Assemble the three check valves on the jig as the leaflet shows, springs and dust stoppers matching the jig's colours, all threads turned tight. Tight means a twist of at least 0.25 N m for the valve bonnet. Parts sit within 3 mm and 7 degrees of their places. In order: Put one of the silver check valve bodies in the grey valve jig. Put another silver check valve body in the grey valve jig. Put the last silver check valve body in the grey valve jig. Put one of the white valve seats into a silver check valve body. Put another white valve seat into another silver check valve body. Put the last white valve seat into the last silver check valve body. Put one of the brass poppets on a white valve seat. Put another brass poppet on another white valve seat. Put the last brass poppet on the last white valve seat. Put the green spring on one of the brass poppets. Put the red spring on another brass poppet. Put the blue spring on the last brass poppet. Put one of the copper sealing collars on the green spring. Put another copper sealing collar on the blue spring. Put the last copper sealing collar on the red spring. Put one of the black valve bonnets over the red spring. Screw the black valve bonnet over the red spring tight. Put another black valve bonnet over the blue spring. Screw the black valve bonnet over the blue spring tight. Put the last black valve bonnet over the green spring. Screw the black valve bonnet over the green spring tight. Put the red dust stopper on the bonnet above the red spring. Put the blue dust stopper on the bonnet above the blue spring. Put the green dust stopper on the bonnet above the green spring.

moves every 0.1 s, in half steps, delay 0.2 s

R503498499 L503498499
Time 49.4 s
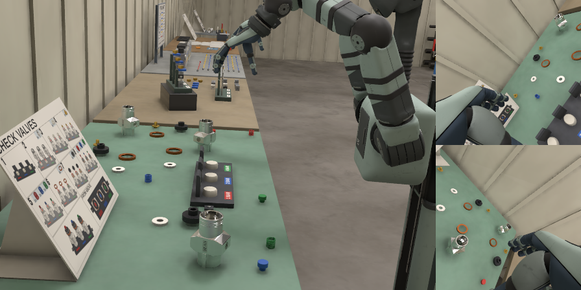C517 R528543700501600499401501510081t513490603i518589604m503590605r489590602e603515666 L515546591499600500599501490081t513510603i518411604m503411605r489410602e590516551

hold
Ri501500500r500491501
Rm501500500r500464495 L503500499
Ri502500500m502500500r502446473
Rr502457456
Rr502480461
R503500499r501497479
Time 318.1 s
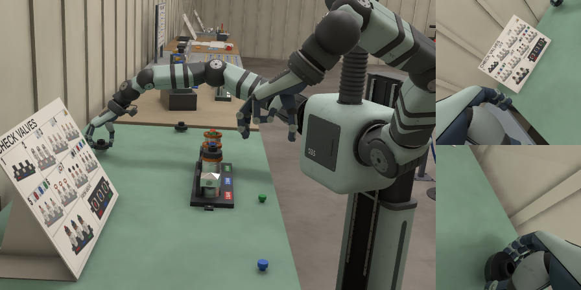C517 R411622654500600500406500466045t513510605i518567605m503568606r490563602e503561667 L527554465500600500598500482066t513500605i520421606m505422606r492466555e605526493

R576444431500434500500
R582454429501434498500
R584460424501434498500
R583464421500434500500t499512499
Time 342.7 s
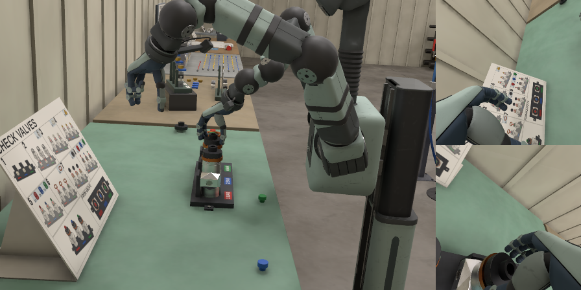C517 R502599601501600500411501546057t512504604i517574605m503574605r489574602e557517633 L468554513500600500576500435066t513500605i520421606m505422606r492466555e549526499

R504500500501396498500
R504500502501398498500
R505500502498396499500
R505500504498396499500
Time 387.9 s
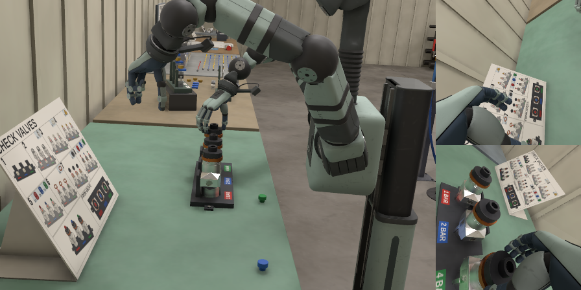C517 R503598629500600500428500430057t513504604i518574605m503574605r489574602e567539697 L468554513500600500576500435066t513500605i520421606m505422606r492466555e549526499

R503500503500396500500
R503498503500396500500
R504498502500396500500
R504500502500398500500
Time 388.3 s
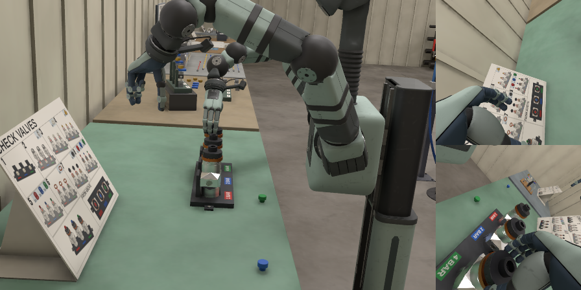C517 R504598630500600500499500400057t513504604i518574605m503574605r489574602e559540694 L468554513500600500576500435066t513500605i520421606m505422606r492466555e549526498

R501498503500398500500
R501498503500404500500
R501498503500440500500
R504498502
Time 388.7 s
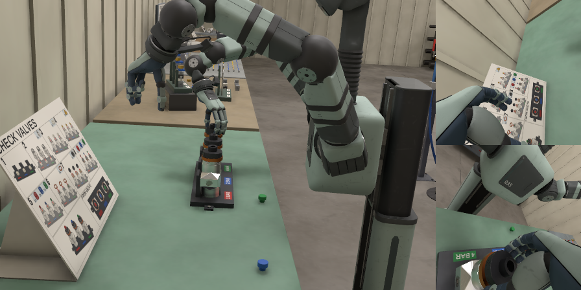C517 R503598630500600500570500428057t513504604i518574605m503574605r489574602e548530673 L468554513500600500576500435066t513500605i520421606m505422606r492466555e549526498

hold
hold
R503500503502500501500t500502500i500499500m500498500r500499500
R501500503t500505500i500498500m500499500r500496500
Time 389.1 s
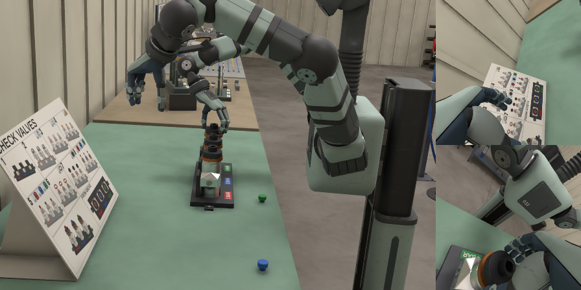C517 R503598630500600500586500449057t513504604i518574605m503574605r489574602e546527662 L468554513500600500576500435066t513500605i520421606m505422606r492466555e549526498

Rt500502500i500499500m500499500r500499500
Rt500504500i500496500m500496500r500496500
Rt500505500i500495500m500495500r500495500
R504500502m500495500
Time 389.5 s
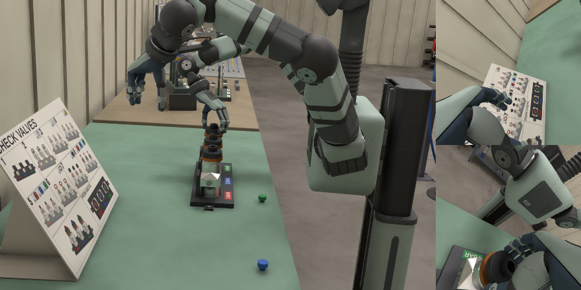C517 R503598631500600501586501449053t513507604i518573605m503573605r489572602e546527662 L468554513500600500576500435066t513500605i520421606m505422606r492466555e549526498

Rt500505500i500495500m500500499r500495500
Rt500502500i500499500m500499500
Rt500507500i500497500m500498500
Rt500511499i499495500m500496500
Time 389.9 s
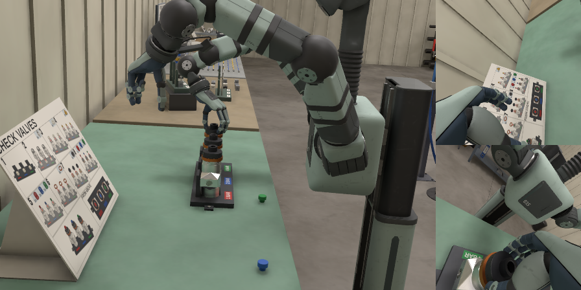C517 R503598631500600501586501449047t513510604i518569605m503570605r489567602e546527662 L468554513500600500576500435066t513500605i520421606m505422606r492466555e549526498

Ri499494499
R502500501500508500500t500512498i499493499m500495499r500498500
R503502499500544500500i500493499m501494499
R504502500500582500500
R504504502499598502500
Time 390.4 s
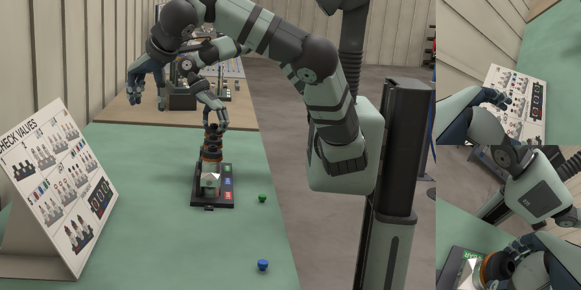C517 R503598631500600501585500447045t513512605i518568605m503570605r489565602e546527663 L468554513500600500576500435066t513500605i520421606m505422606r492466555e549526498

R502504501499602502500
R501502498499604502500
R501502498500604500500
R499504497500604500500
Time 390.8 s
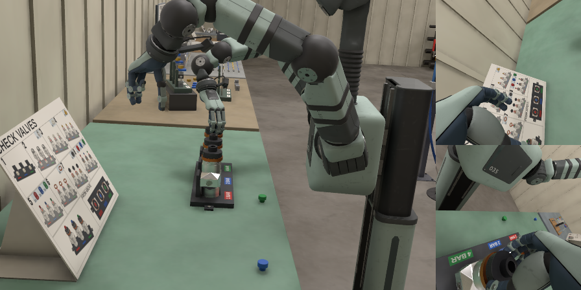C517 R504598630500600501532501405045t513512604i518568605m504570605r489565602e554536686 L468554513500600500576500435066t513500605i520421606m505422606r492466555e549526498

R498504499499604502500e539514530
R498502499499604502500
R497502501499602502500
R496502500502602501500
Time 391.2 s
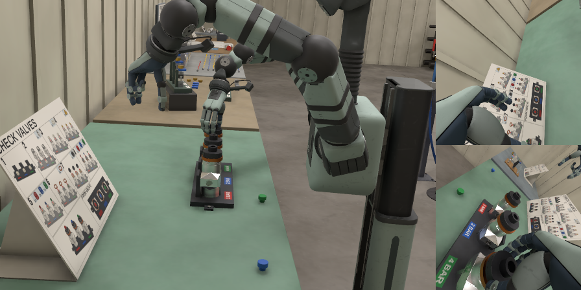C517 R504598629500600501456500410045t513511604i518568605m504570605r489564602e565541698 L468554513500600500576500435066t513500605i520421606m505422606r492466555e549526498

R496502500502604501500
R498502499501604503500e479426403
R497502501501604503500
R497500503500602500500
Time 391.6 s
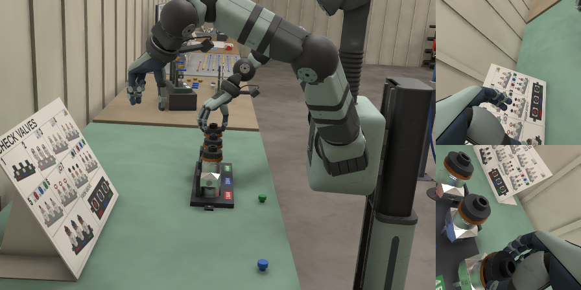C517 R503599629500600500405501467045t513511604i518568605m504569605r489564602e567531689 L468554513500600500576500435066t513500605i520421606m505422606r492466555e549526499

R498500504499604502500t501513499i499495500m499496500r500498499
R498500504501604503500
R500500504502604501500e472486370
R500500504502604501500e480498373
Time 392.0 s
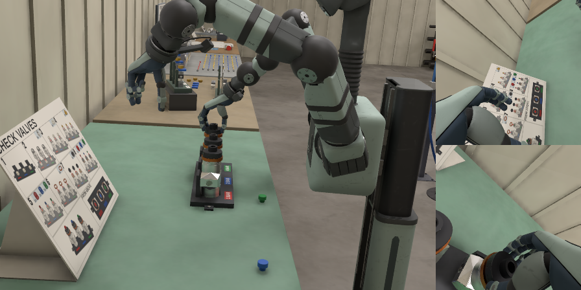C517 R502599629500600500410501543045t512510604i518567605m504569605r489564602e561518663 L468554513500600500576500435066t513500605i520421606m505422606r492466555e549526499

R500500504501596503500t501510499i499496499m500497499r501500500e486508384
R501500503501558503500t500503500i500499500m500499500r501500500
R503498503499520502500t500499500i500501500m500501500r500501500
hold
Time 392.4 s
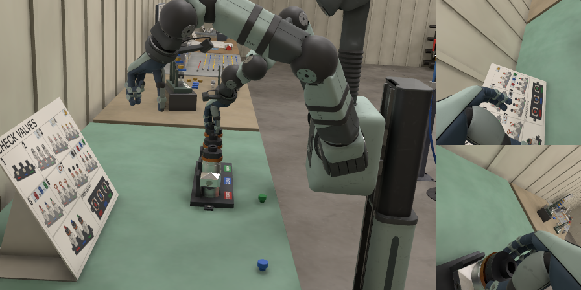C517 R502599629500600500465500594045t513510604i518567605m503569606r489564602e557517636 L468554513500600500576500435066t513500605i520421606m505422606r492466555e549526499

Rt501499500i500501500m500501500
Rr500501500
R502500501t500498500i500503500m500503500r500503500
Rt500495500i500505500m500504500r500507500
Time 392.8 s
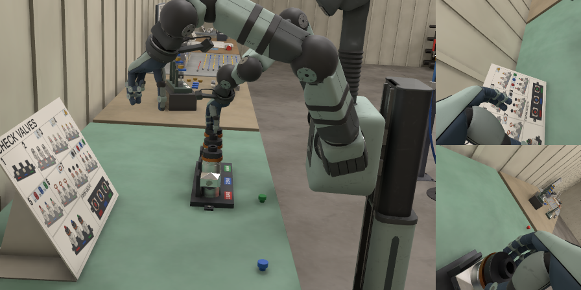C517 R502599630500600500474500597049t513508604i518568605m503570606r489565602e556517634 L468554513500600500576500435066t513500605i520421606m505422606r492466555e549526499

Rt500496500r500509500
Rt500498500
hold
hold
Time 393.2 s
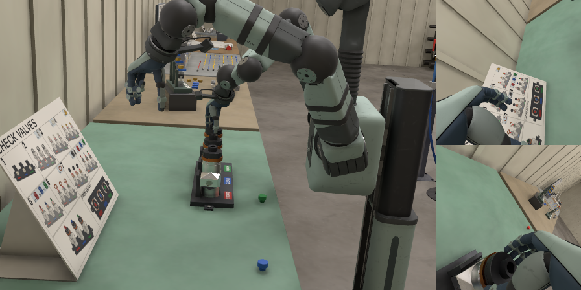C517 R502599630500600500474500597057t513504604i518573605m503574606r489571602e556517634 L468554513500600500576500435066t513500605i520421606m505422606r492466555e549526499

R502498501501456498500
R502498501501414498500
R506498501500398500500e527490606
R507498499500396500500e506512634
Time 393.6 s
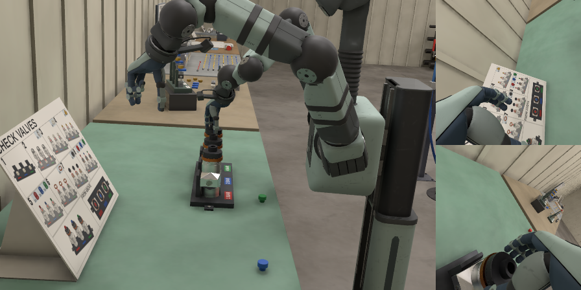C517 R501599629500600501461500592057t513504604i518574605m503574606r489574602e558516637 L468554513500600500576500435066t513500605i520421606m505422606r492466555e549526499

R503500499500398500500e497536650
R503500499501398498500e504552648
R504500500501398498500
R506500501501398498500
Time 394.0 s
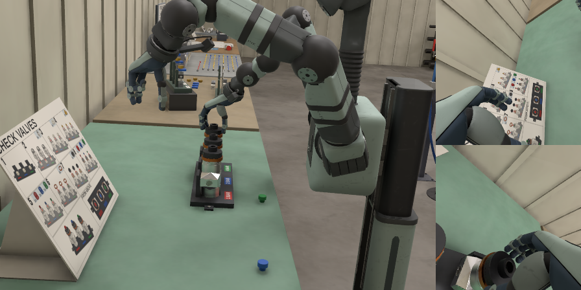C517 R502598629500600501408500538057t513504604i518574605m503574606r489574602e562518664 L468554513500600500576500435066t513500605i520421606m505422606r492466555e549526499

R508500501501398498500
R505500502498398499500
R503500503498396499500
R503500503501396498500
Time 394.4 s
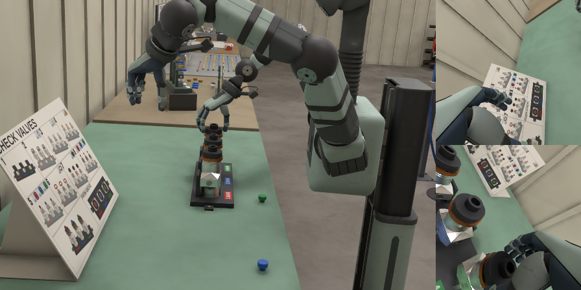C517 R503598629500600501407501463057t513504604i518574605m503574606r489574602e566533691 L468554513500600500576500435066t513500605i520421606m505422606r492466555e549526499

R504500502500396500500e469520501
R504500500500398500500
R504500502500398500500
R503500503500396500500
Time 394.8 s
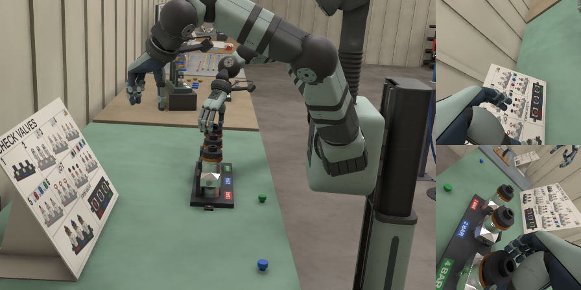C517 R503599629500600500461500408057t513504604i518574605m503574606r489574602e564542698 L468554513500600500576500435066t513500605i520421606m505422606r492466555e549526499

R503498503500396500500
R503498503500398500500
R501498503500398500500
R501498503502404501500
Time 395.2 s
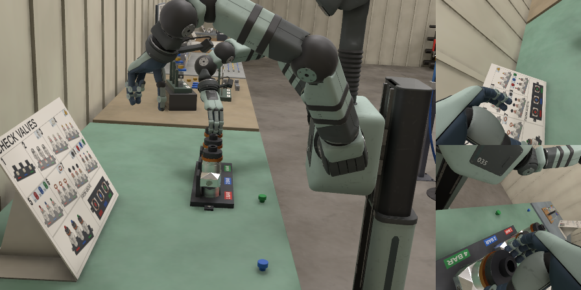C517 R503599630500600500537500407057t513504604i518574605m503574606r489574602e553536685 L468554513500600500576500435066t513500605i520421606m505422606r492466555e549526498

R504498502503440499500
hold
hold
hold
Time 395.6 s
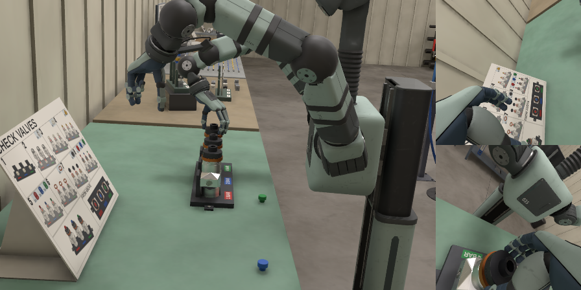C517 R503599630500600501586501448057t513504604i518574605m503574606r489574602e546527662 L468554513500600500576500435066t513500605i520421606m505422606r492466555e549526498

hold
hold
R502500496
hold
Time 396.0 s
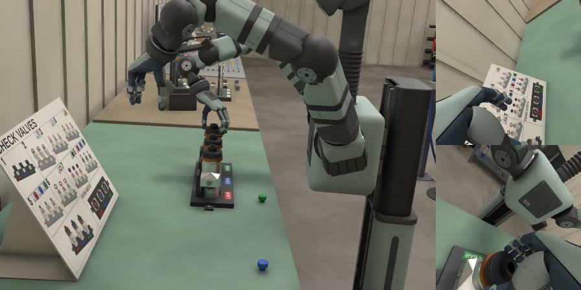C517 R503599631500600501586500449057t513504604i518574605m503574606r489574602e546527662 L468554513500600500576500435066t513500605i520421606m505422606r492466555e549526498

hold
hold
R504498502497500501500t500503500i500499500m501499499r500499500
R503498503t500508500i500497500m501498499r500494500
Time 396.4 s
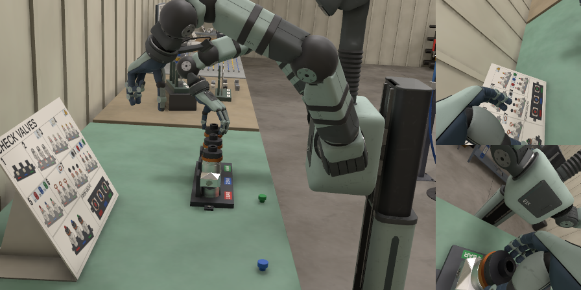C517 R503599630500600501586500449057t513504604i518574605m503574606r489574602e546527662 L468554513500600500576500435066t513500605i520421606m505422606r492466555e549526498

R503498503t500504500m500497500r500497500
Rt500505500i500495500m500495500r500495500
Rt500499500i500495500m500495500r500495500
Rt500499500i500495500m500495500
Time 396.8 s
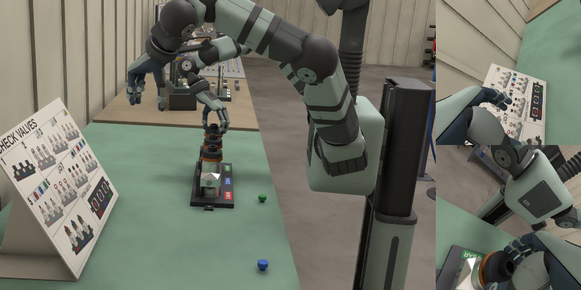C517 R503599630500600500586500449051t513508604i518571605m503572605r489570602e546527662 L468554513500600500576500435066t513500605i520421606m505422606r492466555e549526498

Rt500501500i499500500m500500501r500496500
Rt500507500i500499500m500500499
Rt501512499i500496499m500499499
R502500501500506500500t501513499i500494499m500497499
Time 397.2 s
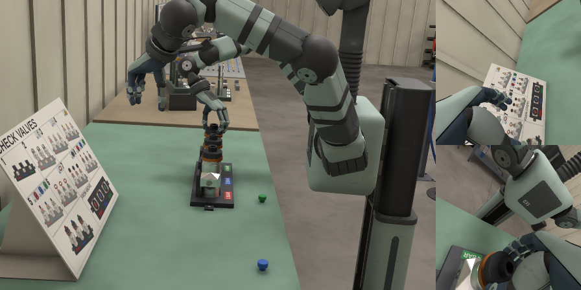C517 R504598630500600500586500449049t512507604i518568605m503569606r489565602e546527662 L468554513500600500576500435066t513500605i520421606m505422606r492466555e549526498

R504500500500542500500
R504502500497582501500t501512499i499493500m500495500r500498500
R504502502497600501500
R504502502498602499500
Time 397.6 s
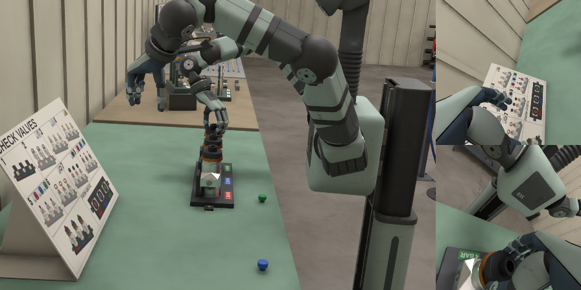C517 R503599630500600500573500431046t513510604i518568605m503569605r489564602e547528668 L468554513500600500576500435066t513500605i520421606m505422606r492466555e549526498

R503502497500604500500i500492499
R502502496500604500500e550542570
R502502496498602499500
R501502498498602499500
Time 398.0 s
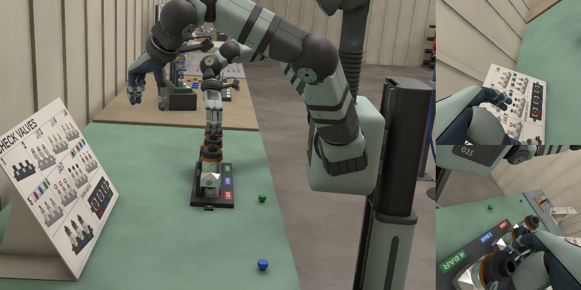C517 R504599630499600500503500400046t512510604i518568605m503569605r489563602e557539691 L468554513500600500576500435066t513500605i520421606m505422606r492466555e549526498

R499502497500604500500
R499502497500604500500
R498502499500602500500
R498502499500602500500
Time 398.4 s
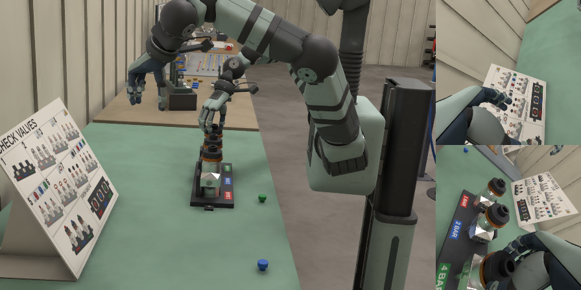C517 R504599629500600500432500427045t512510604i518568605m503569605r489563602e566541698 L468554513500600500576500435066t513500605i520421606m505422606r492466555e549526498

R497500501500602500500e479424405
R497500501500604500500
R497500501500604500500
R497500501501604503500e466456365
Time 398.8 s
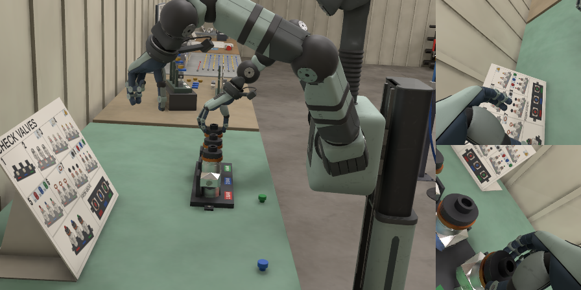C517 R503599629500600499400500495045t513510604i518567605m503569605r489563602e565528685 L468554513500600500576500435066t513500605i520421606m505422606r492466555e549526498

R498500504499604502500
R498500504499604502500e476484371
R498500504500604500500e488490368
R501498503500596500500t502510499i499496499m500497499r500499500e494502379
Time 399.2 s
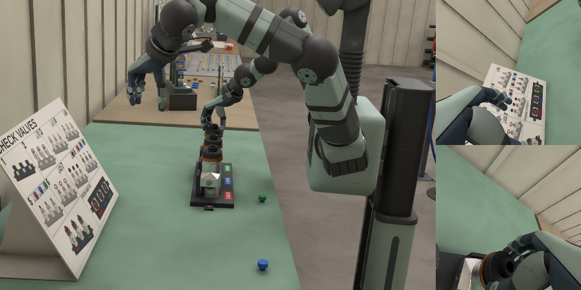C517 R502599629500600499426501567046t512510604i518567605m503568605r489563602e558518657 L468554513500600500576500435066t513500605i520421606m505422606r492466555e549526499

R501498503499560502500t501503500i500499500m500499500
Rt500499500i500501500m500501500r500501500e500504471
hold
Rt501499500i500501500m500501500r500502500
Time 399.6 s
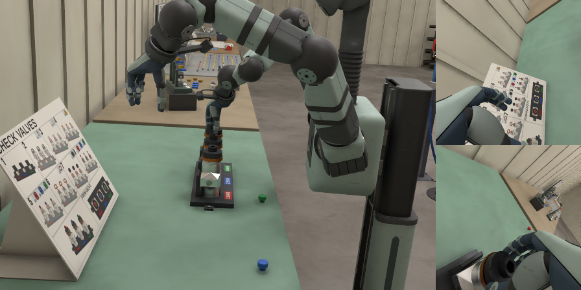C517 R502599629499600500473500596047t511509604i518568605m503569605r489563602e556517635 L468554513500600500576500435066t513500605i520421606m505422606r492466555e549526499

Ri500501500m500501500r500502500
Rt501497500i500503500m500503500r500504500
R502500501t501496500i500505500m500504500r500507500
Rt501497500i500505500r500509500
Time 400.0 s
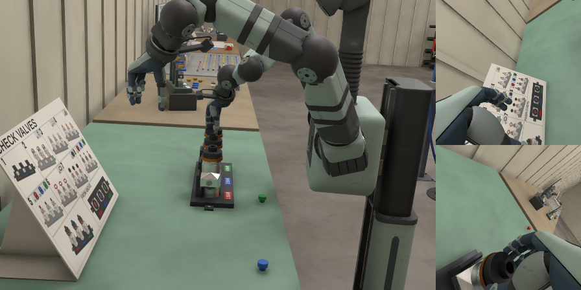C517 R502599629499600500473500596050t512507604i518569605m503570605r489565602e557517634 L468554513500600500576500435066t513500605i520421606m505422606r492466555e549526499

hold
hold
Ri499500500
hold
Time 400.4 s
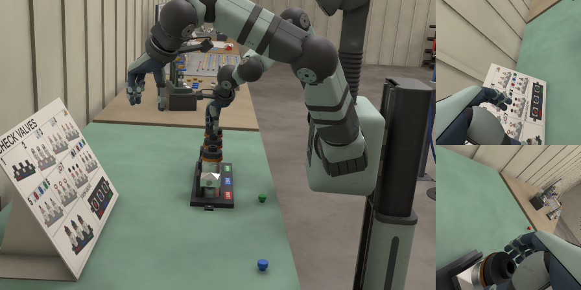C517 R502599629499600500473500596057t513504604i518574605m503574605r489574602e557517634 L468554513500600500576500435066t513500605i520421606m505422606r492466555e549526499

hold
Rt500501500
hold
R502498505
hold
R503500503
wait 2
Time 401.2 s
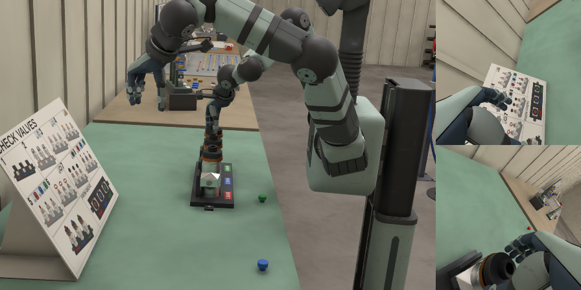C517 R502599630499600500473500596057t513505604i517574605m503574605r489574602e557517634 L468554513500600500576500435066t513500605i520421606m505422606r492466555e549526499

R502498501500458500500
R503498499501414498500e529482578
R506498501500398500500e520492612
R506498501500398500500e506514634
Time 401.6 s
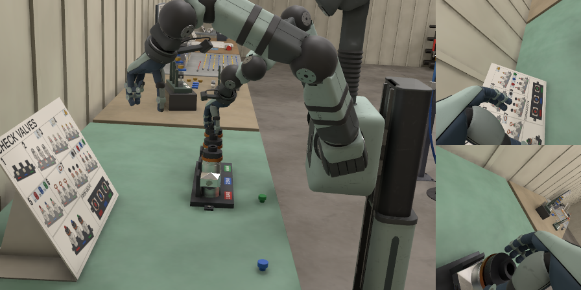C517 R501599629500600500452500588057t513505604i517574605m503574605r489574602e559516637 L468554513500600500576500435066t513500605i520421606m505422606r492466555e549526499

R504500500500398500500e498538648
R503502499500398500500
R504500500500398500500
R506500501500398500500e519574624
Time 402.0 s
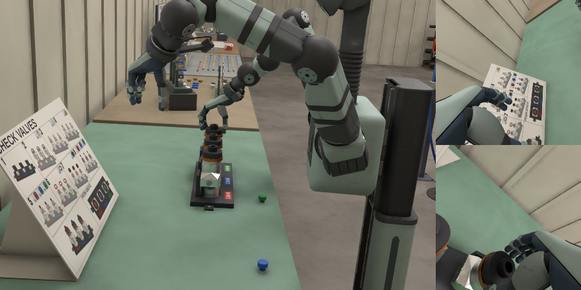C517 R502599629500600499404500529057t513505604i517574605m503574605r489574602e562518665 L468554513500600500576500435066t513500605i520421606m505422606r492466555e549526499

R506500501500398500500
R505500502502398501500
R505500502502396501500
R504500502500396500500
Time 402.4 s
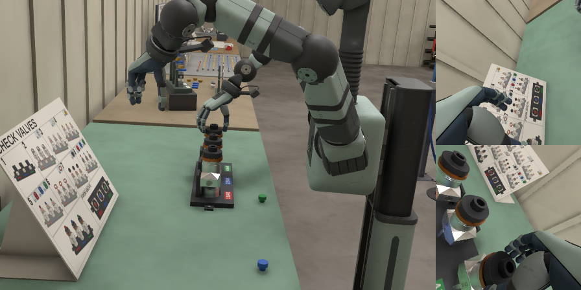C517 R503599629500600499411500454057t513505604i517574605m503574605r489574602e567533691 L468554513500600500576500435066t513500605i520421606m505422606r492466555e549526498

R503500503500398500500e469524501
R504500502502396501500
R504498502502396501500
R503498503500398500500
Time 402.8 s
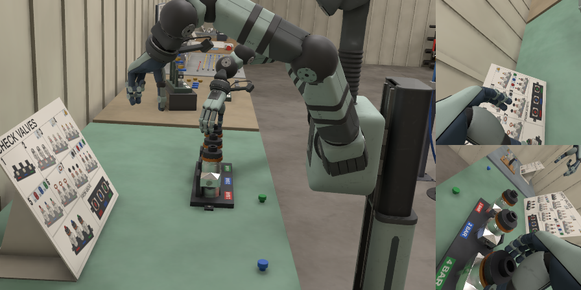C517 R504599629500600499470499405057t513505604i517574605m503574605r489574602e564542698 L468554513500600500576500435066t513500605i520421606m505422606r492466555e549526498

R503500503500398500500
R503500503500398500500
R501498503500398500500
R501496503502404501500
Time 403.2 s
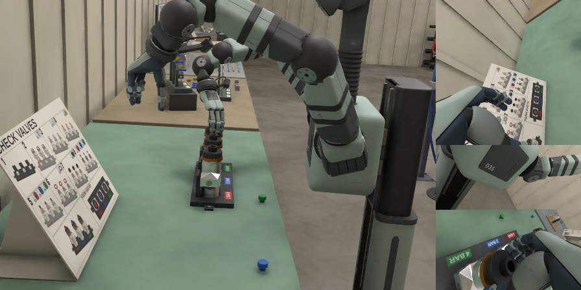C517 R504599630500600499546500411057t513505604i517574605m503574605r489574602e553536686 L468554513500600500576500435066t513500605i520421606m505422606r492466555e549526498

R504498502502440501500
R504498502500480500500
hold
hold
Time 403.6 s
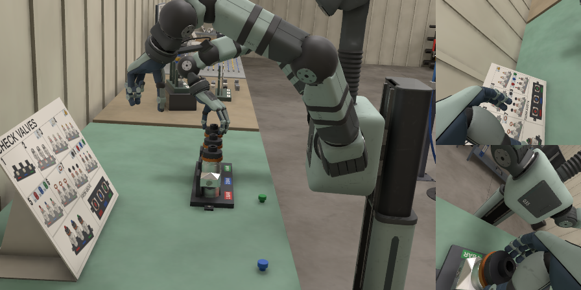C517 R503599630500600500586500449057t513505604i517574605m503574605r489574602e546527663 L468554512500600500576500435066t513500605i520421606m505422606r492466555e549526498

hold
hold
R503500497
R503500497
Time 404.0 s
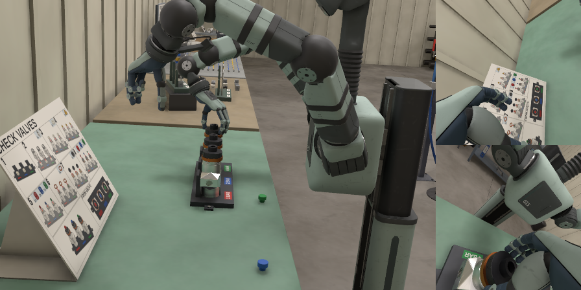C517 R503599631500600499586500449057t513505604i517574605m503574605r489574602e546527663 L468554513500600500576500435066t513500605i520421606m505422606r492466555e549526498

R503500499
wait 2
Rt500502500i500498500m500498500r500498500
Rt500505500i500494500m500495500r500495500
Rt500505500r500495500
Rt500505500i500495500m500495500r500495500
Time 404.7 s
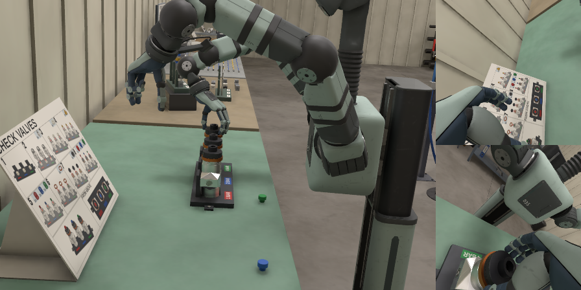C517 R503599630500600500586500449056t513505604i517573605m503574605r489574602e546527663 L468554513500600500576500435066t513500605i520421606m505422606r492466555e549526498

Rt499500500i500495500m500495500r500495500
Ri501500500m500499500r500495500
Rt500505500i500498500r500496500
Rt501511500i500496500m500499500
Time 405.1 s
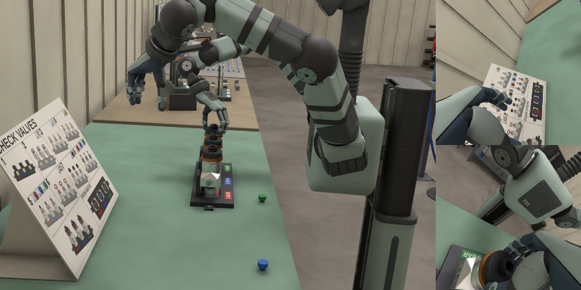C517 R503599630500600500586500449048t513508604i517568605m503568606r489568602e546527663 L468554513500600500576500435066t513500605i520421606m505422606r492466555e549526498

R501500503500506500500t501514499i500494500m500497499
R504502502500542500500t501512499
R504504500500582500500t501512499i499492499m500495499r500498500
R505504502498600499500i499492499
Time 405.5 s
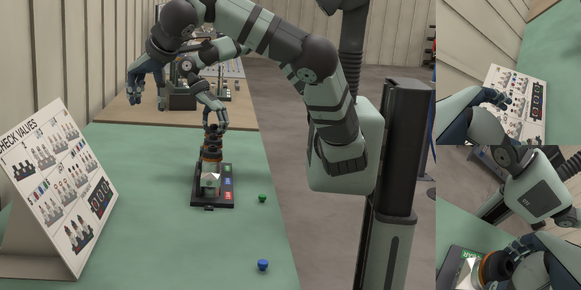C517 R503599630500600500585500447046t513510605i518568605m503569606r489564602e546527663 L468554513500600500576500435066t513500605i520421606m505422606r492466555e549526498

R504504502498604499500
R503504499500604500500
R502502496500604500500
R501504498500604500500
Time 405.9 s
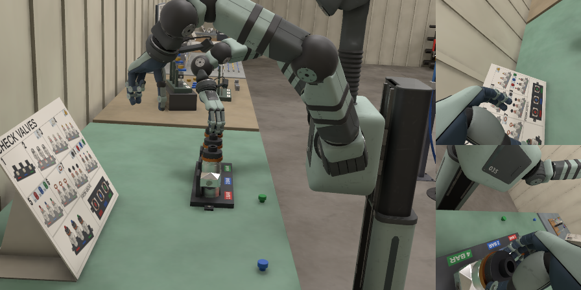C517 R504599630500600500532500405046t512510605i517568605m503569605r489562602e554536687 L468554513500600500576500435066t513500605i520421606m505422606r492466555e549526498

R501504498500604500500e538516532
R501502498499604502500
R498502499499604502500
R498502499498604499500
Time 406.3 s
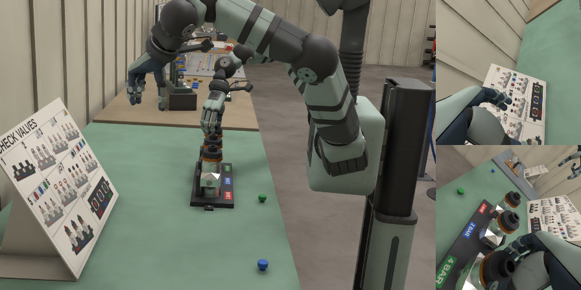C517 R504599629500600500456500410046t512510605i518567605m503568605r489562602e565542698 L468554513500600500576500435066t513500605i520421606m505422606r492466555e549526499

R498502499500604500500
R498502499499604502500
R497500501499604502500e473426383
R497500501500604500500
